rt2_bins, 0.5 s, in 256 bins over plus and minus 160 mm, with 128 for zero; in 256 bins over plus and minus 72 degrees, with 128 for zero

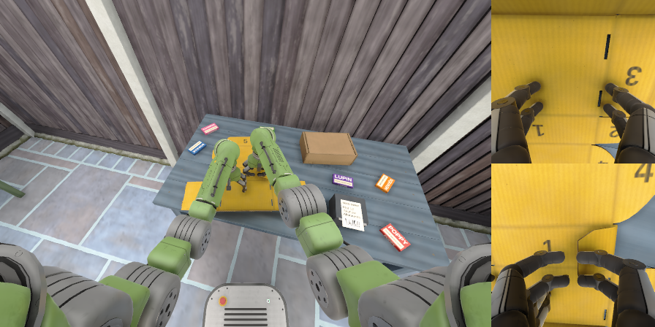R 625 -49 811, 8 6 -100, 2 -100 -6, 14, tips 18 -18 127, 18 12 124, -18 13 124, -18 -13 125. L 557 66 797, 1 -1 -100, 0 100 -1, 98, tips 19 56 147, 18 -58 146, -18 -58 147, -18 59 146. Base. Head 0 52. Camera 105 0 1552, 62 0 -79, 0 -100 0

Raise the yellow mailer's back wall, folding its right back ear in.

0 125 103 135 125 120 128 215 128 131 129 128 130 130 128 129 130 128 127 130 128 128 128 128 128 128 55 128 128 128 128 128 128 128 128 128 128 128 128 128 128 128 128 128
